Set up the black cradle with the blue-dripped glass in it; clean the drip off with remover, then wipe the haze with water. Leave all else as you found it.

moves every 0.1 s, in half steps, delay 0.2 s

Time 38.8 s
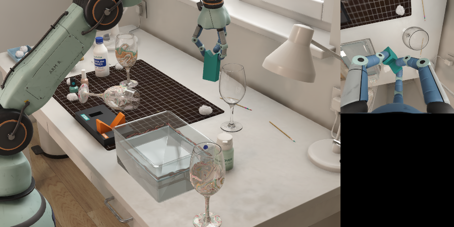C528 R529647636504599512599497490026t500470646i504502637m478519646e454597582

R411464550504470500500t501520492m513474489
R409472546504470500500
R406480545504470500500
R403488545504468500500
R402496541504468500500t501521492m513473489
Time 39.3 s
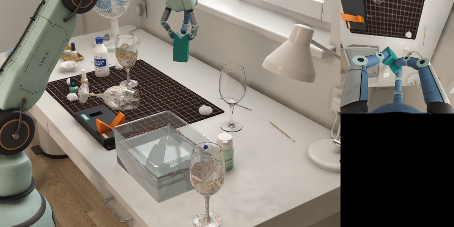C528 R504637649501599517598495519026t500469646i504502637m477518646e440586582

R402504538504468500500
R401512537504468500500
R401524532504468500500
R402534529504468500500
R407544522504468500500
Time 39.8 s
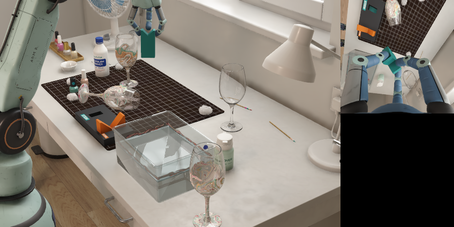C528 R474640661497598521587492549027t500469646i504502637m475517647e425577577

R411554517504468500500
R417564512504470500500
R423572506504470500500
R428574501504470500500
R431576499503472501500
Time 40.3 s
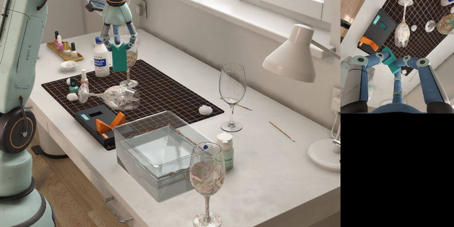C528 R452653665493597523571489570027t500469646i504502637m474516647e419574574

R431578499503472501500
R432580501504472500500
R444576502504478500500
R459572500503484501500
R479558500
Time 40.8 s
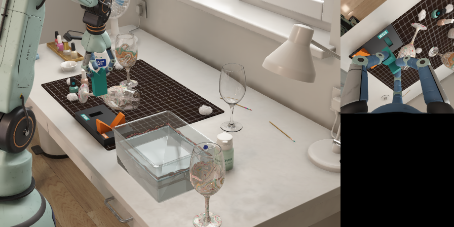C528 R433675665487596523550486585028t500469646i504502637m474516647e417574576

R494540501
R500520500500500500500
R502506499
hold
hold
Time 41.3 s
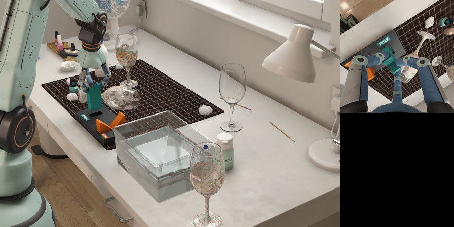C528 R429686665486596524546485588028t500469646i504502637m474516647e418576581

hold
R500502500502500503500
R503506501504500507500
R506510499504502511500
R506510499504504511500
R506510499506504510500
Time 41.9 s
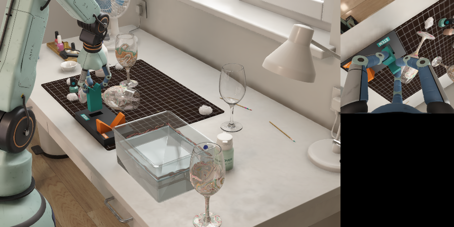C528 R430687665484595525546485588028t500469646i504502637m474516647e419576581

R504510500507502512500
R506510499507502512500
R507510501506504510500
R504510500505504509500
R502510499
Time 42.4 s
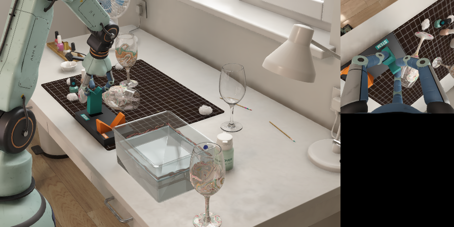C528 R431690665474592530550486585028t500469646i504502637m474516647e422578583

R502508499
R504502500
R506500499
R508500498
R506502499
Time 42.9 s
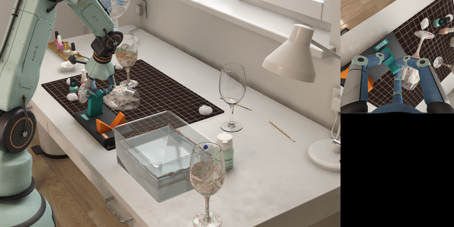C528 R432692665471590533552486584028t500469646i504502637m474516647e424579584

R503504501
R498506501498500497500
R493506504495500491500
R490504506494500490500
R490504506494500490500
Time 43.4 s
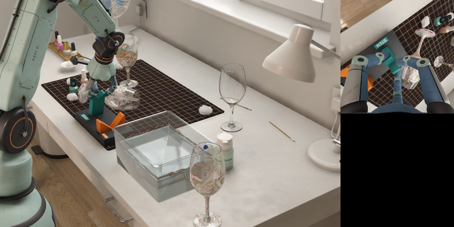C528 R433693665472591532552486584028t500469646i504502637m474516647e424579584

R491504505494500490500
R490504503494500490500t501520492m516475488
R489504504494500490500
R491504505494500490500
R493506504495500491500
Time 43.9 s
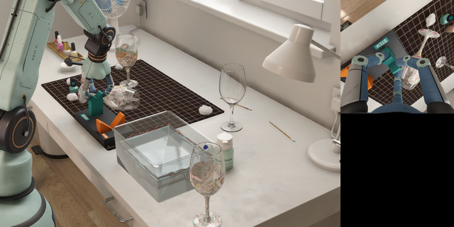C528 R431695666481594527550486585028t500469646i504502637m474516647e422579585

R495508503
R497510502499500498500
R498512501499500498500
R497510499499500498500
hold
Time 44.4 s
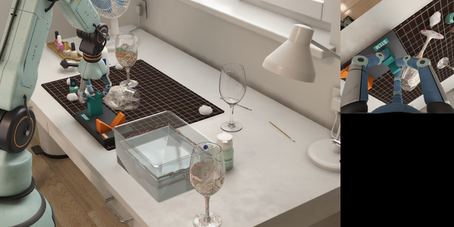C528 R429697667487596524550485586028t500469646i504502637m474516647e420580587

hold
R500500500
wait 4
R500500500
hold
hold
hold
Rt501513495m513485493
R500504500t500503499m503496499
R498506501t500498500i501501500m499501500
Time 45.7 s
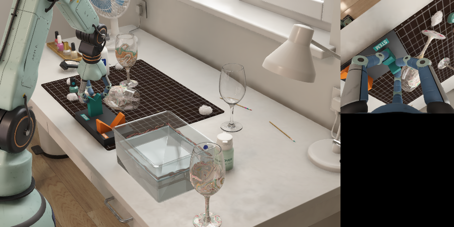C528 R429697667488596524549485586028t500470646i504502637m474516647e420580588

Rt500496500i503502501m496501500
Rt500493500i510505503m494502500
R500502500t500487500i523513507m489504499
Rt500492501i524514508m492503500
Rt500497501i520512506m496501500
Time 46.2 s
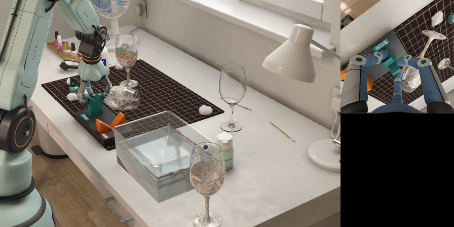C528 R429698667487596524549485586035t500465646i507504638m471519647e420580588

Ri512507503
Rt500502500i507504501m501499500
Ri504502501
hold
hold
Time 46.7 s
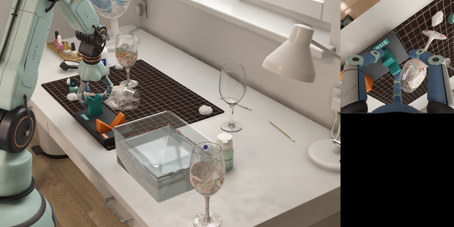C528 R429698667487596524550485586065t500459647i533519646m464521647e420580588

R502484499
R506466499
R509446495499502498500
R512432489499504498500t500494500i506503500m495503500
R520420475497516495500t500482500i516509500m485509500
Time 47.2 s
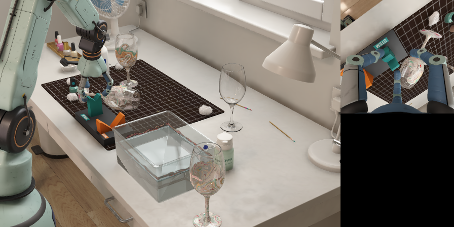C528 R429693667488596524550485586065t500459647i535520647m464521647e420579586

R529414458495528491500t500476500i522513500m479512500
R532410450492534490500i517510500
R531410448492536490500
R532412450491536489500
R532414450491536489500
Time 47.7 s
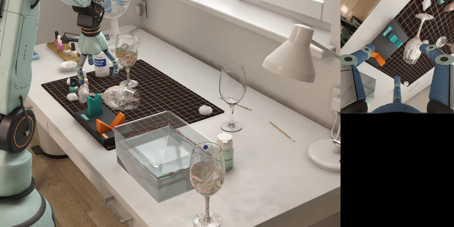C528 R436670657498598522566485574111t500436647i555532647m445532647e415571570

R534416449492534490500
R534416447492534490500
R535422444491536489500
R537426443491536489500
R539432442492534490500
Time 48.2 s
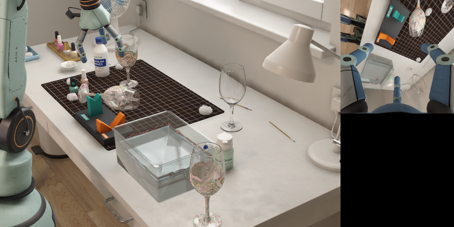C528 R446647643513598513585482550115t500434647i557533647m443533647e409568555

R541436438491536489500
R543442433491536489500
R544446432492534490500
R547450428492534490500
R549454427491536489500
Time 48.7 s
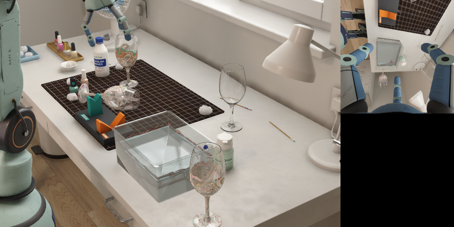C528 R458629625525597501595475521115t500434647i557533647m443533647e405567546

R549460427491536489500
R549466427491534489500
R548470425491534489500
R549474427491536489500
R550478426492536490500
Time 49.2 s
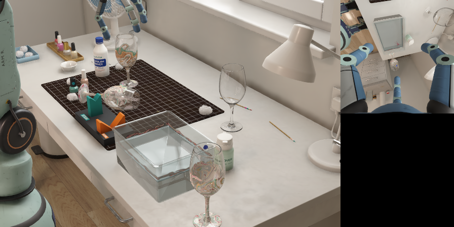C528 R471617605532594485594467491115t500434647i557533647m443533647e401566543

R550484426492534490500
R552490425491534489500
R550494426491534489500
R550498429491534489500
R550504429491536489500
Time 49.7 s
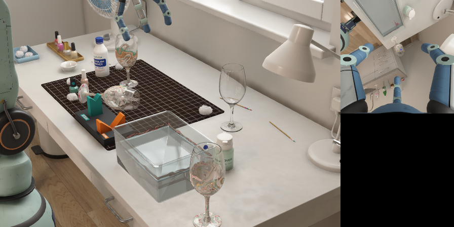C528 R485612584532589469583457464115t500434647i557533647m443533647e399566546

R548512430491536491500
R547518433491534491500
R546524435491534489500
R544530439491534489500
R541538443492534490500
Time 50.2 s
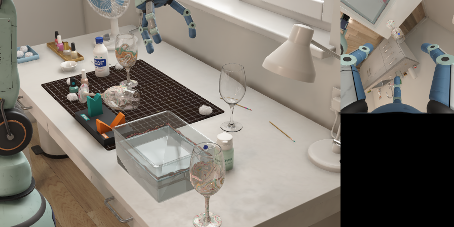C528 R498614564527584452562447442115t500434647i557533647m443533647e403567552

R541544445492534490500
R538548449491534489500
R535554448491534489500
R535556448494534490500
R536556450494534490500
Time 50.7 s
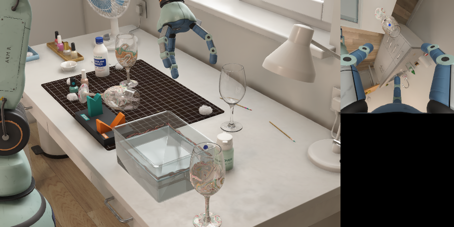C528 R509625548516578440535438430115t500434647i557533647m443533647e414569557

R535556451491534489500
R536556453491532489500
R529558458493528492500
R521560468496522493500
R513554482
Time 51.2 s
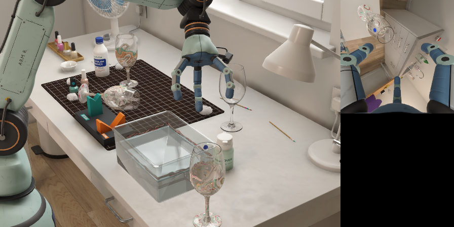C528 R518641534503573432506432427115t500434647i557533647m443533647e431575560

R504540495499502498500
R500520500
R500508500
R500502500
hold
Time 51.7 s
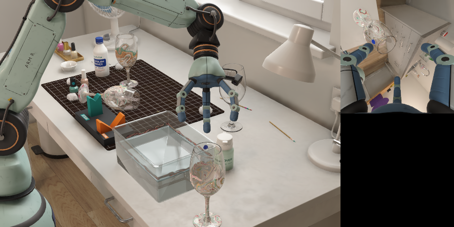C528 R520651531499572430499430428115t500434647i557533647m443533647e439579561

hold
R499516498
R499534498
R499552498
R497564499
R499570498
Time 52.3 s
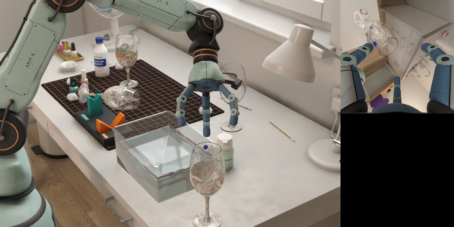C528 R520655531499572430499430428115t500434647i557533647m443533647e440579561

R500572500
R500572500
R500572500
R500566500
R501560502
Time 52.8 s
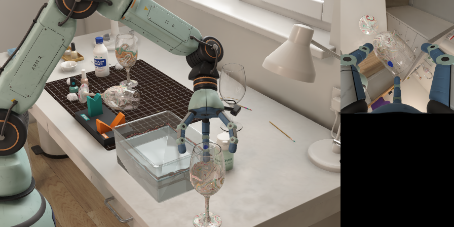C528 R520674530499572430499430428115t500434647i557533647m443533647e447584562

R499548503
R498534501
R500516500
hold
R500500500
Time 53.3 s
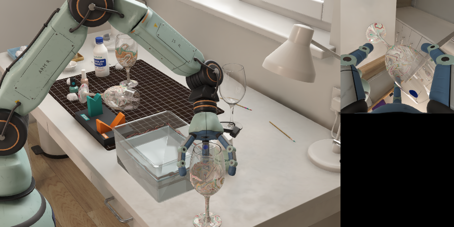C528 R520689531499572430499430428115t500434647i557533647m443533647e453589564

Rt500514500i490495500m510494500
hold
Ri490495500m510494500
Ri490494500m510494500
Ri501500500m499501500
Rt500503500
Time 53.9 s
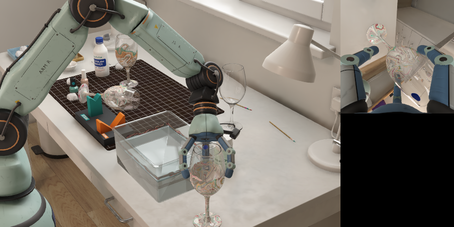C528 R520689531499572430499430428094t500447647i549529647m451528647e453589564

Rt500506500m499502500
Rt500510500
Rt500511500
Rt500512500
Rt500500499i498499500m502499500
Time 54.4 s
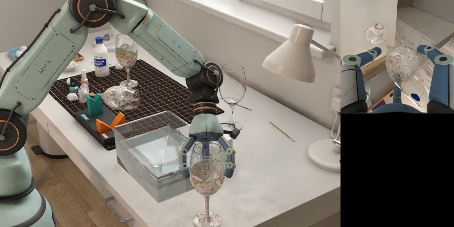C528 R520689531499572430499430428091t500454647i550528647m450528647e453589564

Rt500501499i492496500m508495500
Rt500504498i485492499m515491499
Rt500510497i481490498m519490498
Ri482491498m518491498
Rt500505499
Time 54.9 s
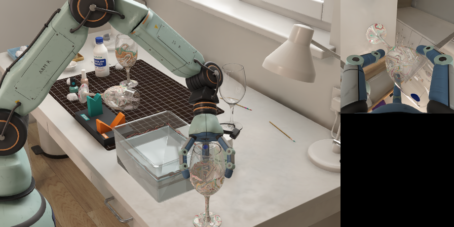C528 R520689531499572430499430428082t500462646i548526647m452526647e453589563

hold
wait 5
R500484500
R500466500
R497444504503500501500i482495499m518495499
R492428511
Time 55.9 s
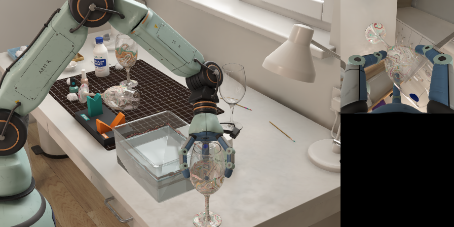C528 R520688531499572430499430428077t500465645i547524647m453523646e453588563

R482418526505500502500
R472414541508498502500i482495498
R465412549508498502500
R465412552508498502500
R467414552508498502500
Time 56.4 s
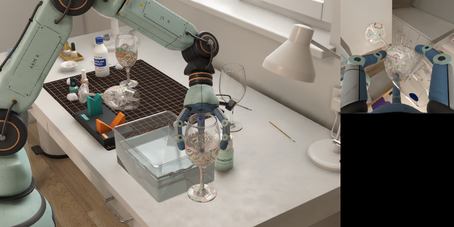C528 R516669536499575434500434425077t500465645i547524647m453523647e441580562

R466416553509498504500
R463418557512498505500
R459422562514498504500
R455432566516496505500i482496498m518496498
R451440573520494507500
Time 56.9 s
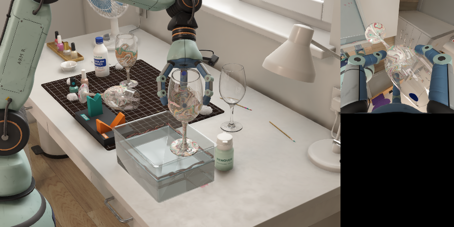C528 R506646551499581441504441419077t500465645i547524647m453523647e426573561

R450450578524494507500
R449458581527494508500
R445466583529492507500
R445476583530492509500
R445484586533492509500
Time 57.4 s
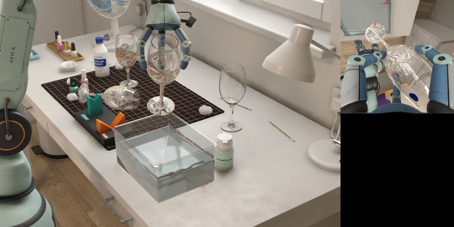C528 R492630572497591458512459410077t500465645i547524647m453524647e416569559

R446492585534490511500
R446500580535490510500
R451508576535490510500
R452514575535490510500
R454522574535490510500
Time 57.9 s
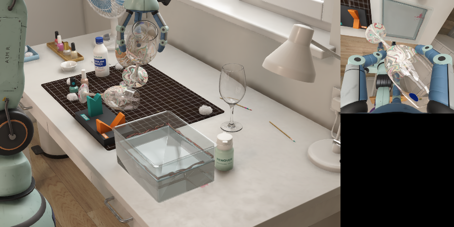C528 R477627595492599486523488403077t500465645i547524647m453524647e409568555

R455528571535490510500
R456536568535492510500
R456546568537492509500
R457556567537490509500
R459564566534490508500
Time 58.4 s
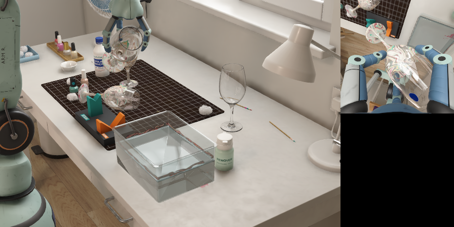C528 R464633615483597516532521408077t500466645i547524647m453524647e405567552

R460572564533490509500
R462580560531492510500
R465584556530492509500
R466586553529492507500
R466588551529492507500
